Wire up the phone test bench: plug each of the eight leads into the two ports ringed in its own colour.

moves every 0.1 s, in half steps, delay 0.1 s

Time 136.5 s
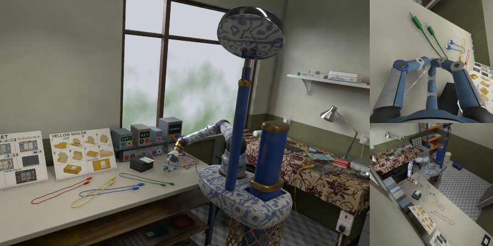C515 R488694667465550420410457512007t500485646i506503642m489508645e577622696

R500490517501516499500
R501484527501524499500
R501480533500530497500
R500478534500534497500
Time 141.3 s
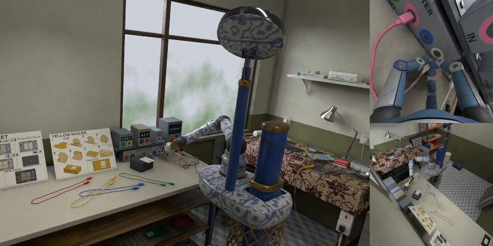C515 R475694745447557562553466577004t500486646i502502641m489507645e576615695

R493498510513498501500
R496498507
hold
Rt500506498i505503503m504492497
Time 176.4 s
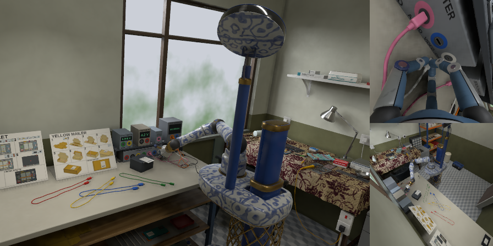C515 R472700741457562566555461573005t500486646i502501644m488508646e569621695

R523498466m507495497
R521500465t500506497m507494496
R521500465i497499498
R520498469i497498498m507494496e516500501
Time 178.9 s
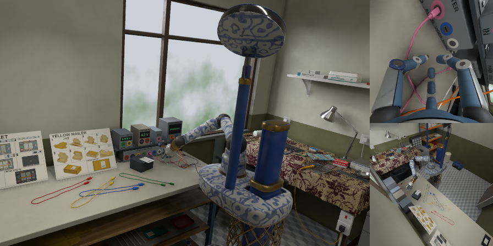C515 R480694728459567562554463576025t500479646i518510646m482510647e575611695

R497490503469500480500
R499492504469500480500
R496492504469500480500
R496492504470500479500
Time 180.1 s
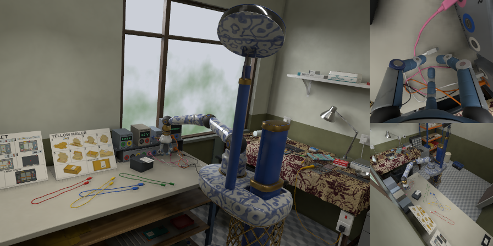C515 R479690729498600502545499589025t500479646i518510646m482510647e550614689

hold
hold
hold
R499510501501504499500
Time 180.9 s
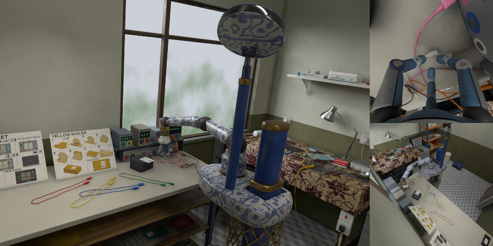C515 R479694729502600498549501587025t500479646i518510646m482510647e545619687

R496524501503508500500
R497518500
R499516499
R500514500
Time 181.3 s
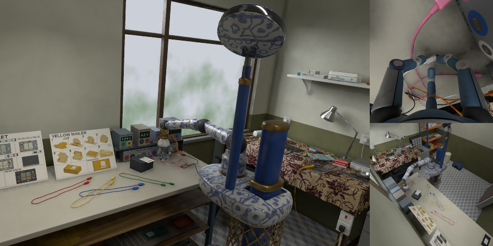C515 R478699729502600499554500584025t500479646i518510646m482510647e543622686

R501512501
hold
hold
hold
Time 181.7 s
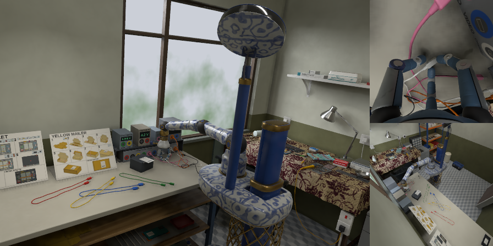C515 R478701730501600500554500584026t500479646i518510646m482510647e543623686

Rt500504501i501501501m503498500
R501504499t500503499i497498499m505497498
Rt500504498i494496498m507496497
Ri493496497
Rt500503499i495497498m504498498
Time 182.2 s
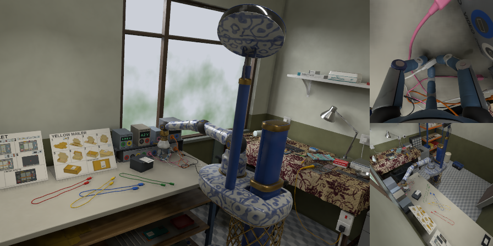C515 R478702730501600500554500584019t500482646i516509646m487508645e543623686

Rt500501500i498499500m502499500
hold
Rt500501500
Rt500502499i498499499m502498499
hold
R500500500507500504500
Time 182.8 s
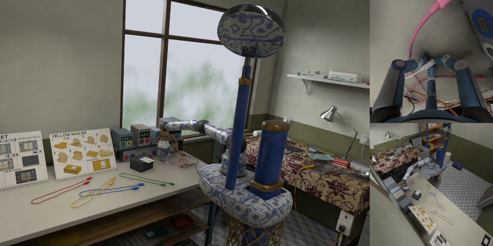C515 R478702729502600499554500584016t500483645i514508645m488507645e543623686

R500498497518500510500t500502500
R504496496528500514500
R504496493531500517500i498499499
R504498493531500517500
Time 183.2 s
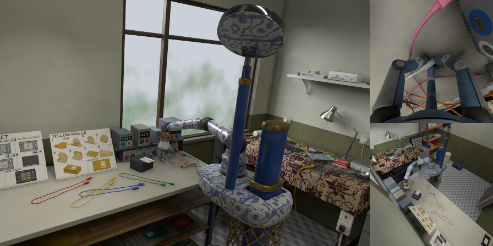C515 R478701730496599512555492583015t500483646i514508645m488507645e551617690

R504498493531500517500i497499499m503498499
R504500493531500517500i499499500m502498499e530468504
R504500493530500516500
R504500496530500516500i499500500
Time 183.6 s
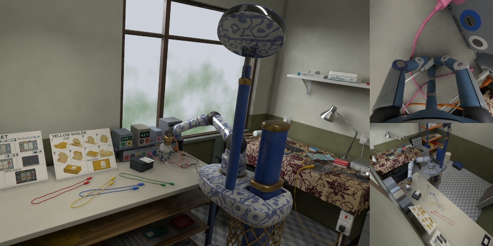C515 R478701729484592535556480580013t500484646i512507644m488507645e559608691

R503502494530500516500
R503502494531500517500
R504502496531500517500
R504504496533500516500
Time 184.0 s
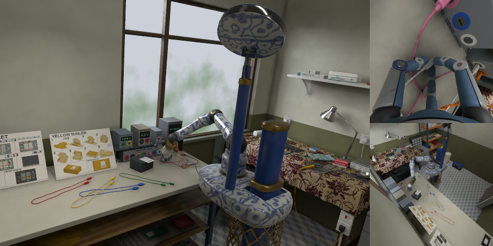C515 R478700728473579555559469574013t500484646i511507645m488507645e562605691

R503504497533502516500
R501504496533502516500
R501504499533500516500e494548506
R501502499527500513500
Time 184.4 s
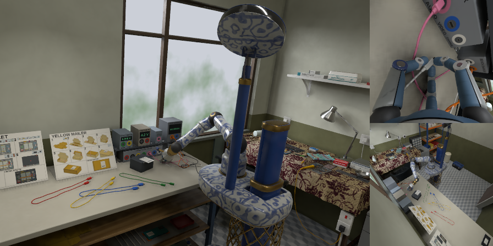C515 R479700727464561571564460566013t500484646i511507644m488507645e562610692

hold
hold
hold
hold
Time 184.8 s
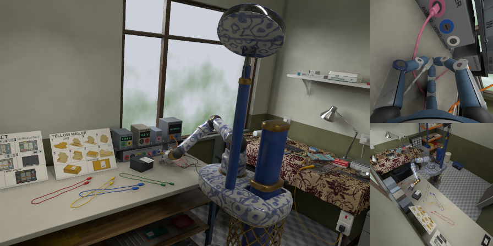C515 R479700727461550577566457561013t500484646i511507644m488507645e561615693

hold
Rt500504499i498498499m505497498
Rt500505498i496497498m506496497
hold
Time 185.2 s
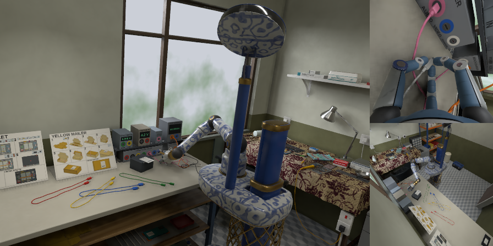C515 R479700727461550577566456561011t500484646i511506644m489508645e561615693

Rt500505498m505495497
R500498500
R500496500
R500490500i499500500
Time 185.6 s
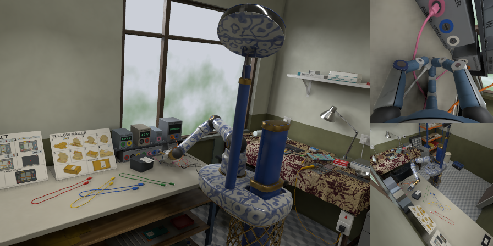C515 R479700727461550578566456561008t500485646i508504643m490508645e561615693

R500486500
R500482500
R500478500
R500476500
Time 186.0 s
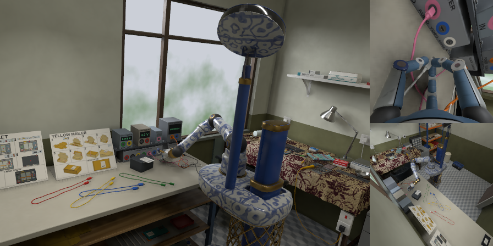C515 R479698728461550578566456561008t500485646i507504643m490508645e562613693

R500476500
R500484500
R500492500
hold
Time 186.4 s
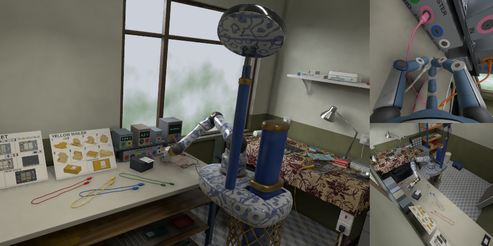C515 R479693727461550578566456561008t500485646i507504643m490508645e562609692

hold
hold
R500500508497498500500
R500502517493494501500
R499502527490490501500
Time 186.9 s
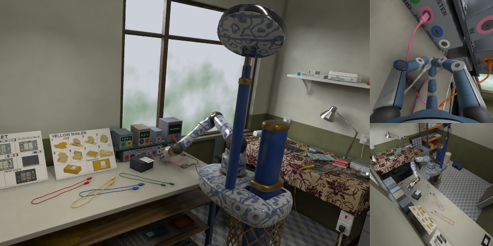C515 R478693728461551577566457562008t500485646i507504643m490508645e563609692

R497502534489486503500
R497504537487486501500t500506498i499499500m506494497
R496504538486486500500t500507497i497498499m508493496e527496501
R494502537486484500500t500509496i495497497m509492494
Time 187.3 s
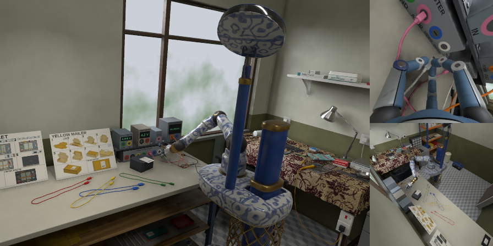C515 R478694735454556569560463571008t500485646i507504643m491508645e568607693

R496500535489486500500t500510495i494497496m510490493
R497500528492488500500t500511495i494497496m512489492
R497502520492492500500t500508496i498499499m508491494
R499500510i499500500
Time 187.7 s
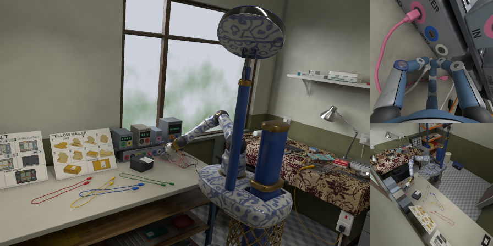C515 R477695742448562559553469579005t500486646i504503641m492508645e571606693

Rm508490494
R500500500500498500500
hold
hold
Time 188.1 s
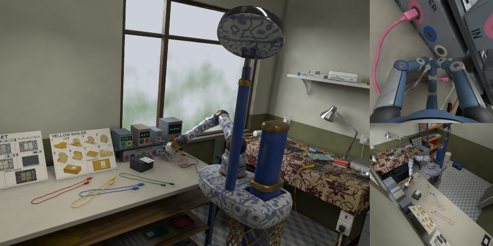C515 R476695743447563557551471581005t500486646i505503642m491508645e571605693

hold
R499500501503502503500
R496500504507504507500
R493498510510506513500
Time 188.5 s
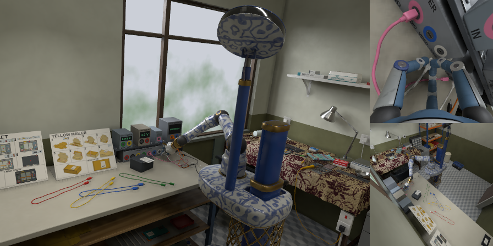C515 R476695743447563557551470581005t500486646i505503642m491508645e572606693

R490498513510508516500i499501500m508489493
R492496511510508513500
R494498506507504510500m508488493
R497498503504502507500
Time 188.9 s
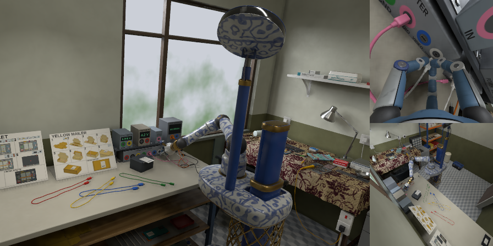C515 R475694746444553564558470576005t500486646i505503642m491508645e574614695

hold
hold
R496500504501502501500
R494500508503502503500
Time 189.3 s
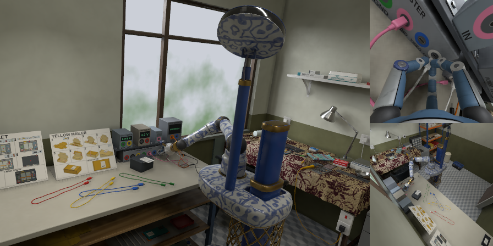C515 R474694746443550565560470575005t500486646i505504642m491508645e575616695

R494500508503502503500
R496498507
R494498506t500507497i500499500m506490495
R494498506t500509496i499498499m508489494
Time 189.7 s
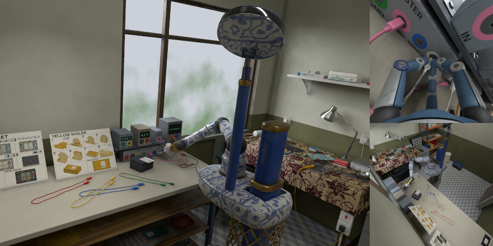C515 R473694747443548567561470573005t500485646i504504642m491508645e574618695

R496498507t500510495i497497498m509488493
Rt500512494i495497496m511488491
Rt500513493i494497496m513487490
hold
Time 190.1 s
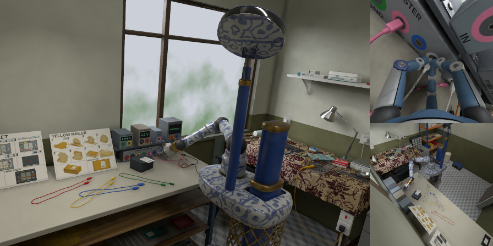C515 R473694748443549567561470573004t500485646i504502641m491507645e574618695

hold
R496500507501498501500t500515492i492496495m516486488
R496500507501496501500i492495494
R497500508500494500500t500516491m517485487
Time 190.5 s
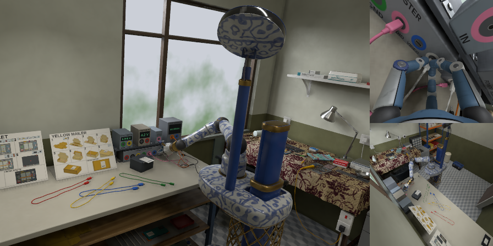C515 R473694748443548566561470574004t500486645i503502641m491507645e574618695

R496500510500494500500t500516492
hold
hold
R494502506500504500500
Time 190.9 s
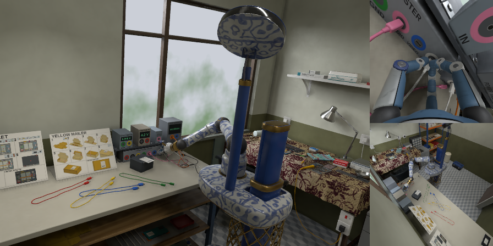C515 R473694748441548564558471576003t500486645i503502640m491507645e575618696

R493502504500510500500
R492502506500512500500
R492502506500510500500
Ri494496496m517486487
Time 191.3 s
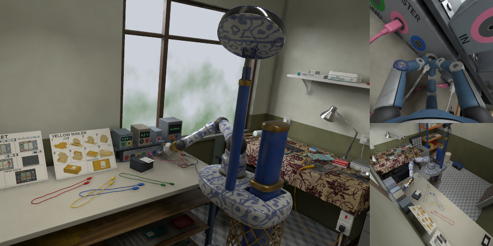C515 R472694748444549567562471573003t500486645i503501640m491507645e573618695

hold
R497500508501496501500
R497500508501494501500
R497502508500496500500
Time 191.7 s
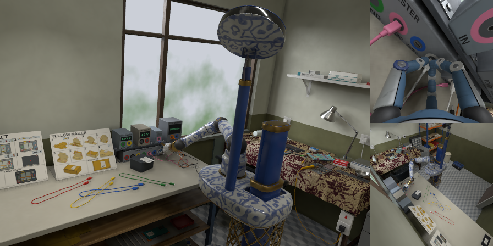C515 R472694748445548568563471572003t500486645i503502640m491507645e573618695

R496502507500498500500
hold
hold
R494502508501498501500t499520489i490494493m521483483
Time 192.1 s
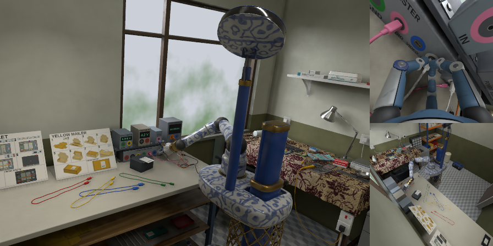C515 R472694748443548567561471573003t500486646i503501640m491507645e573618695

R494502508503496503500t499521488i489493492m522483482
R494502511506496503500t499521488m523483481
R494502511506496503500t499521488
Rt499521487
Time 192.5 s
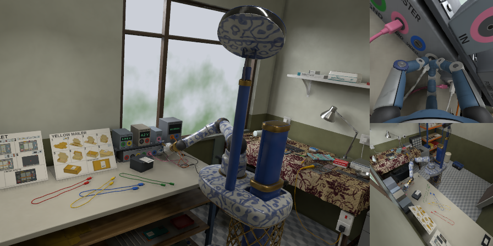C515 R472694748441546566560470574003t500486645i503501640m491506644e575620696

R492502511
hold
R490502513t500520489i487492490m523485483
hold
R490502513
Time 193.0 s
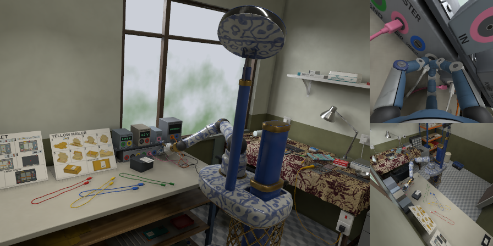C515 R472694749440545566559470575003t500486645i502501640m491507645e575620696

R489502514
hold
hold
Ri490495493m520483483
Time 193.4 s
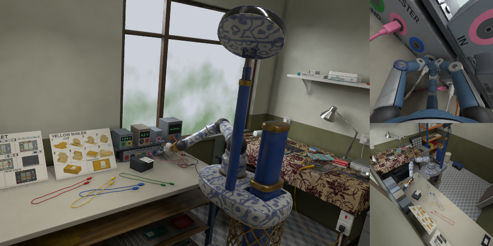C515 R472693749440545566559469574000t500486645i500500638m493508644e575620696

R496504507
hold
Rt500517490m517483484
R497502506t500512493i497498498m511487490
R497502503t500501499i509505505m498494498
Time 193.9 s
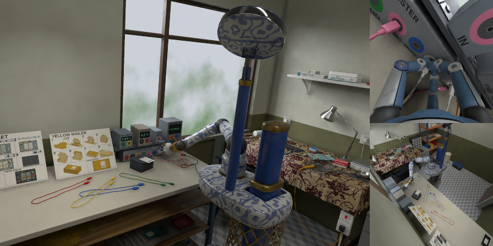C515 R471694750440545566560470574000t500488644i499499637m496510643e575621696

R499502501t500494502i517510509m489500503
R501502499t500493502i517510509m487500503
R506502494503500497500t500492502m489502503e507508501
R507500490507500496500t500497501i509507504m492500502e506502500
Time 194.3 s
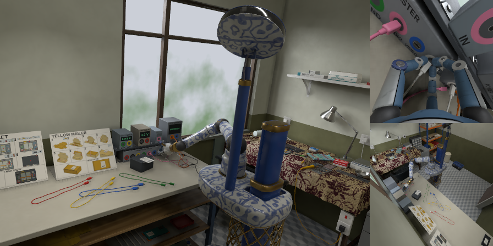C515 R472694749440545566559469574014t500482646i510505644m487510646e575621696

R510502484510500493500i509506503m497500501e500500500
R513502479514500491500i506504502m499499500e500498500
R514500477513500493500i501500501
R511502480510500493500i499499500m501500500
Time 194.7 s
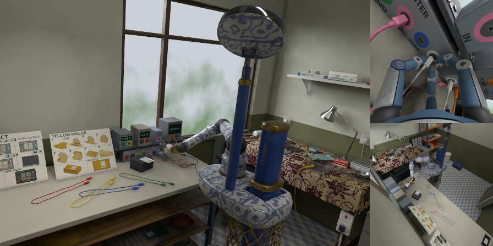C515 R474694746443542570558460571025t500480647i519511647m482510647e576621696

R510502487508500494500i498499499
R506502492506500497500
hold
R500500500501500499500
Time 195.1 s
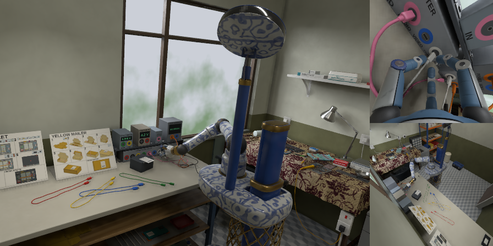C515 R476695743444540572556455569024t500480647i517510646m483510647e575620696

hold
hold
R499502499503500503500
R499504499504502504500
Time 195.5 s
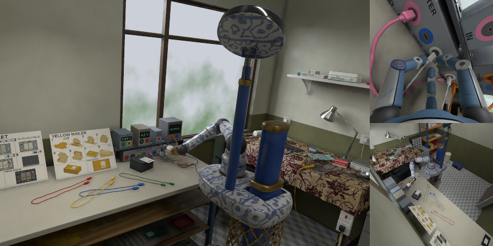C515 R476695743444540572556454569024t500480647i517510646m483510647e575620696

R499504499508504506500
R496504499510504507500
R496506499508504506500
R499504499506504506500
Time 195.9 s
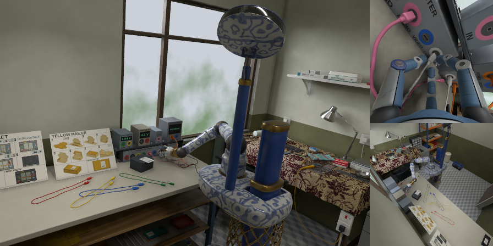C515 R475695743444533576560453565024t500480647i517510646m483510647e574625696

hold
R499500499
hold
Rt500506500i496498500m504497500
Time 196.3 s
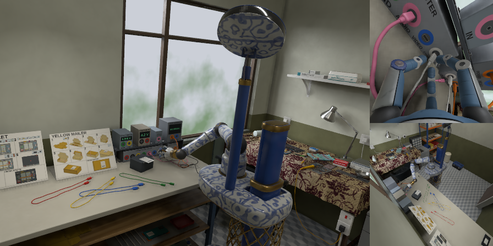C515 R475696743445531577562453563024t500480647i517510646m483510647e574627696

hold
Rt500506500i496498500m505497500
Rt500506500i496497500m505497500
Ri496497500m505497500
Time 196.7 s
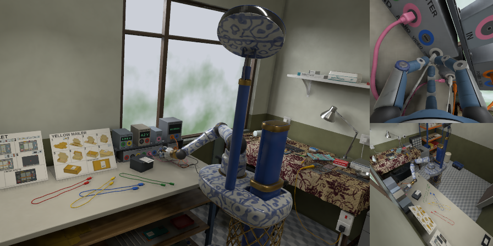C515 R475696743445531577562453563013t500487647i513508646m487507647e574627696

Ri496497500
Rt500503498i497498498m504498497
Rt500510495i490494494m512493493
Rt500513493i487493492m515491490
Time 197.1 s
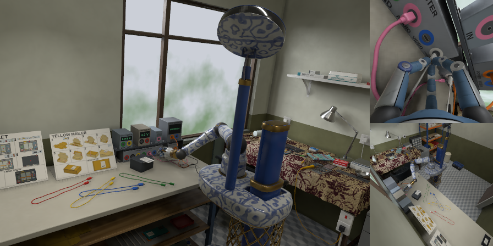C515 R475696743445531577562453563005t500490647i509505645m491506647e574627696

Rt500512494
Ri493495495m514490491
Rt500510495i495497497m513491492
Rt500509496i496497498m512491493
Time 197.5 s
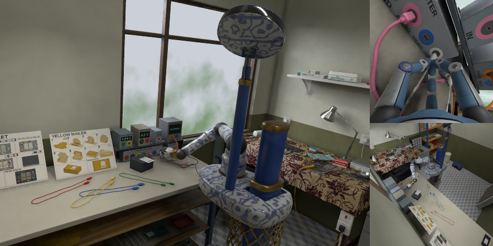C515 R475696743445531577562453563000t500492646i503502643m491507647e574627696

Rt500508496i497498498m511492493
Rt500507496i498498499m511492494
Rt500505497i501500500m507494496
R500498503t500503498i503501501m505495497
hold
R499496504t500504498m506495497
R499494504t500507497i498499499m509494495
R497494506t500508496i496497498m511493494
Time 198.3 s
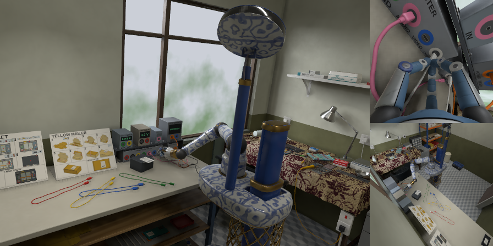C515 R475696743445531577562453563001t500491646i505503643m491506647e574627696

R497496508
hold
R494498508m510492494
Rt500507497i498499499
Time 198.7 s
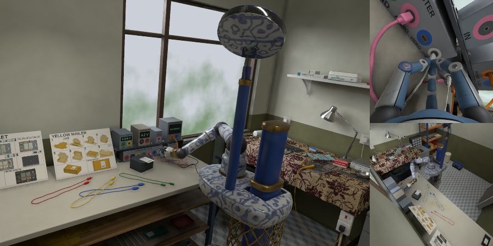C515 R475695743445531577562453563000t500492646i503502643m491507647e574626696

R494498508m510493494
Ri499499499
Rt500506497m509493495
hold
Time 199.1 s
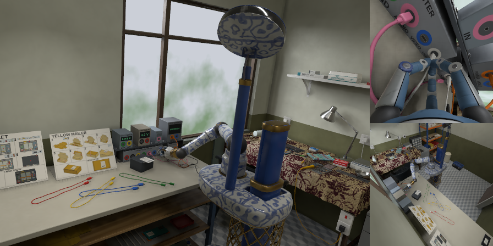C515 R475695744445531577561453563000t500492646i503502643m491507647e574626696

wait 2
R493498510t500507497m510492494
R492498511i498498499
R490498513
R490498513
R490500513
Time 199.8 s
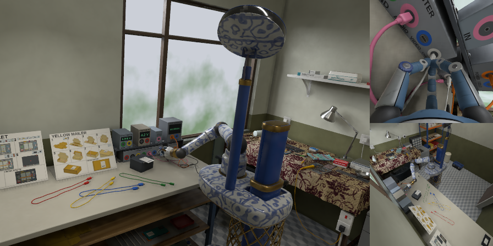C515 R475695744445531577561453563000t500492646i503502643m491507647e573626696

R492498514t500506497i499499499m509493495
hold
R490498516
Rm510493495
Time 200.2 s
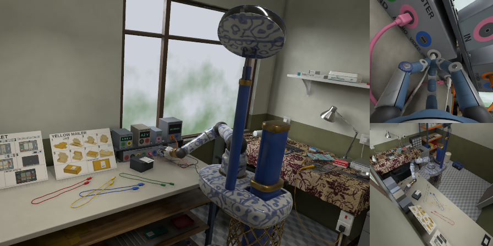C515 R474695744445532577561453563000t500492646i503502643m491507647e573626695

Rt500508497i497498499m511492494
Rt500509496i496497498m513491493
hold
Rt500508496i497498498m512491493
Rt500507497i498498498m511492494
R494500511t500502498i502501500m506495496
R497500508t500492500i511506503m497500499
R499500504t500486501i516509504m490504500
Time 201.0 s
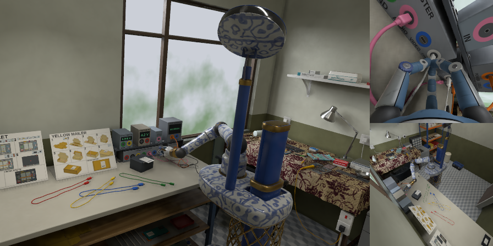C515 R474695744445532577561453563000t500492646i503502643m491507646e573626695

R503500500t500485501i514508503m489505501
R508496489t500490501m490505501
R517488480t500497500m496502500
R518484476
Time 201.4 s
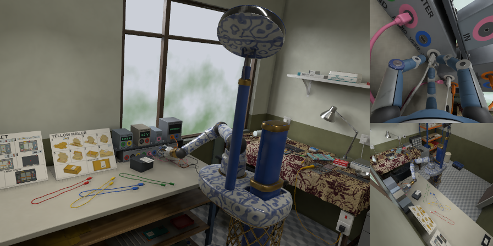C515 R475694744445531577562453563028t500477646i518511646m481511646e574626696

R520482477
R527474467e530480501
R535466453e538474501
R545460441e542468500
